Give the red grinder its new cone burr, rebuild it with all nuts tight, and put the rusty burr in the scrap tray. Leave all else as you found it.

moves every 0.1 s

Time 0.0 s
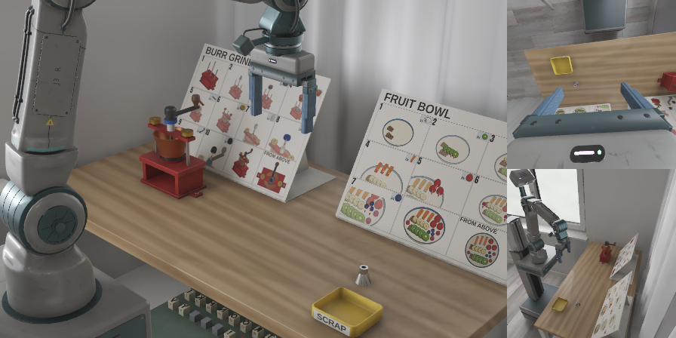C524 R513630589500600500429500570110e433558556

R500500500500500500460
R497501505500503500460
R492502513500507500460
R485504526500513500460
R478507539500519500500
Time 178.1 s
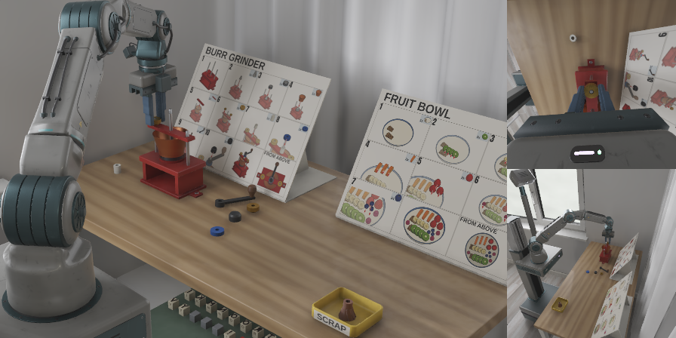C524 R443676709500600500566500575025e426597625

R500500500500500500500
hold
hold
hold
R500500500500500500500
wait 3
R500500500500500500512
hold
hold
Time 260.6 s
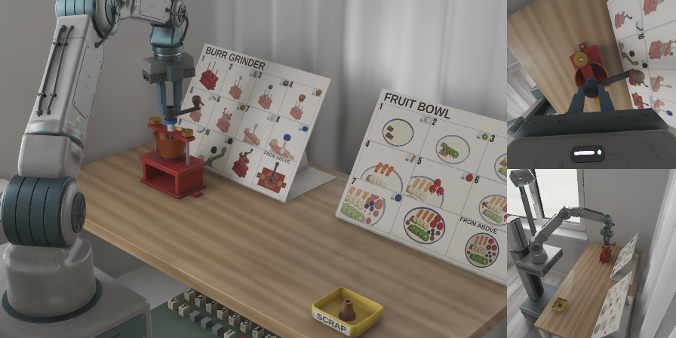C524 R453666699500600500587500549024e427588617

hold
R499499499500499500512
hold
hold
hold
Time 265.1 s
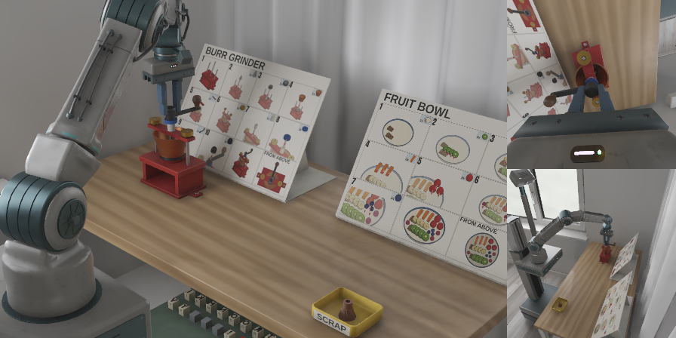C524 R453666699500600500413500450024e447590613

R500500500500558500500
R500500500500558500500
R500500500500558500500
R500500500500558500500
R500500500500558500500
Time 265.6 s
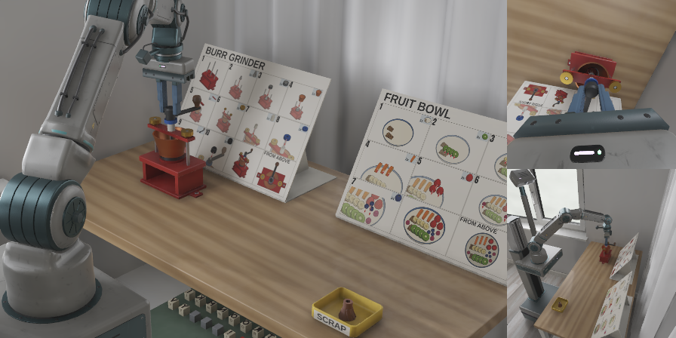C524 R453666699500600500416500554024e440588614

R499499500500558500500e491498502
R499499500500558501500
R500499500501558501500
R500499500501558500500
R500499500501558500500
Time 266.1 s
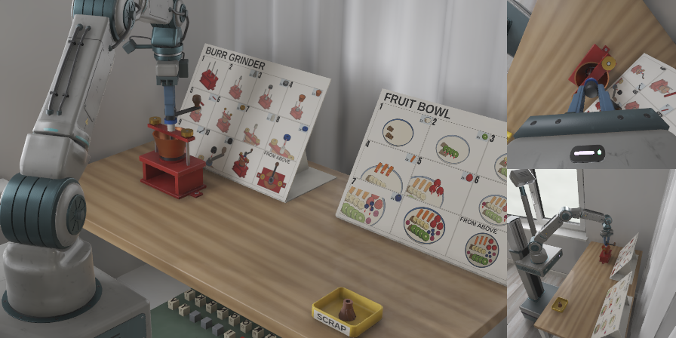C524 R453666699500600500510500600024e434587616

R500499500501558500500
R500499500501558500500
R500499499500558500500
R499499499500554500500
R499499500500535500500
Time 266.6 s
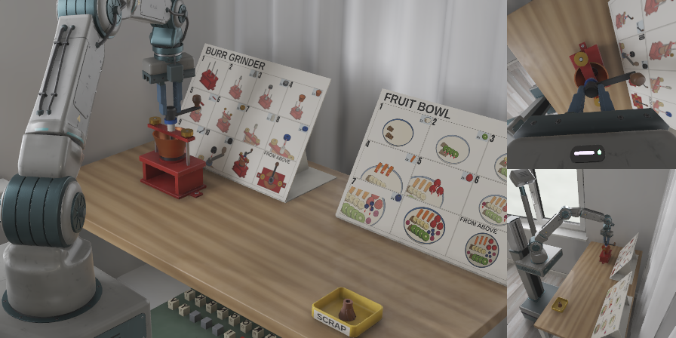C524 R453667699500600500589500545024e428587617

hold
hold
hold
R500499499500501500540
R500499499500501500540
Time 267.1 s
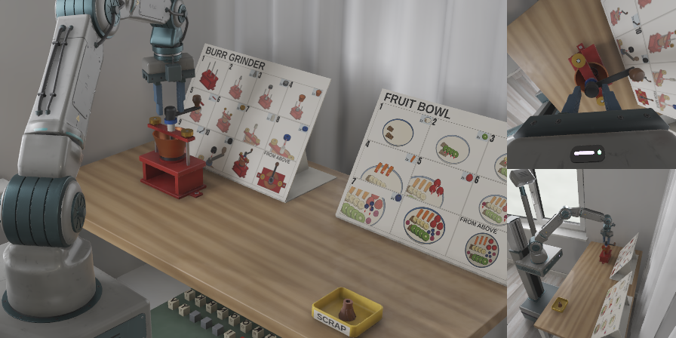C524 R453666699500600500592500540055e427588618

R500500499500501500530
hold
hold
hold
R500494500
R500485500500499500500
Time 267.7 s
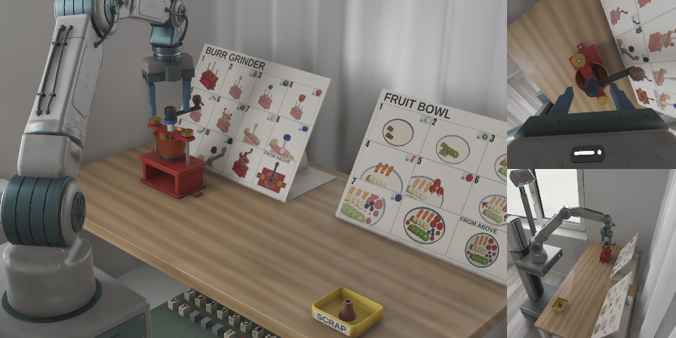C524 R453666699500600500592500540069e427587618

R500471498500491500500
R499456494500477500500
R496449485500465500500
R493450472500457500500
R491460461500456500500
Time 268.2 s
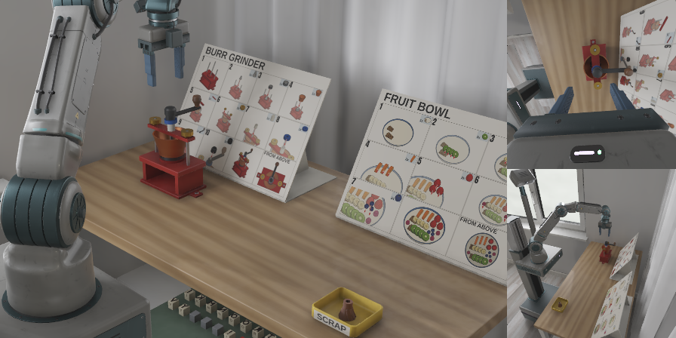C524 R451644693500600500563500578070e428578608

R489472455500459500500
R489485458500467500500
R491493468499478500500
R495498480499487500500
R497500489499493500500
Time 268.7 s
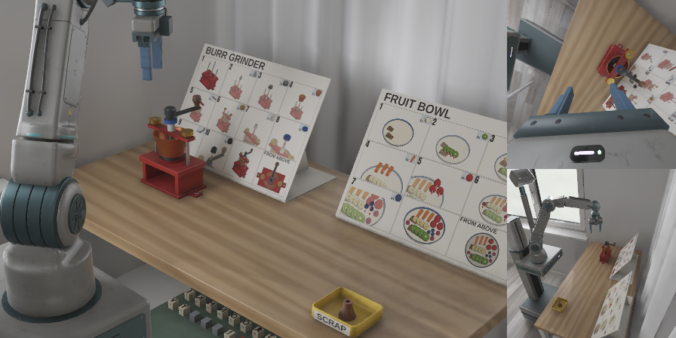C524 R447635674500600500514500599069e426566589

R499500495500497500500
R500500498500499500500
hold
hold
hold
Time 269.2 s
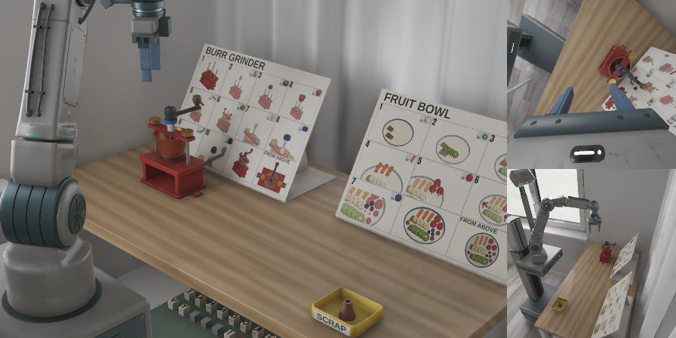C524 R447635672500600500511500599069e426565587

hold
hold
hold
hold
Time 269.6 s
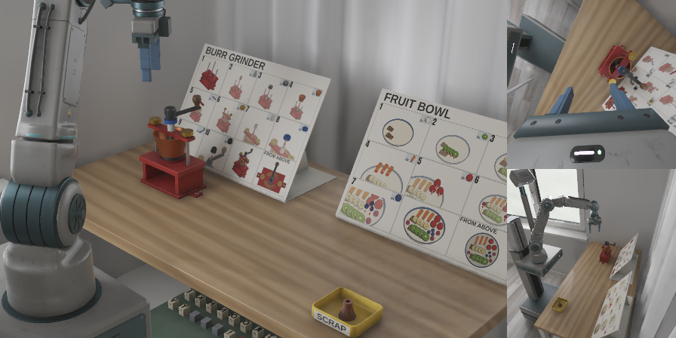C524 R447635672500600500512500599069e426565588

hold
hold
hold
hold
hold
hold
R500500500
done
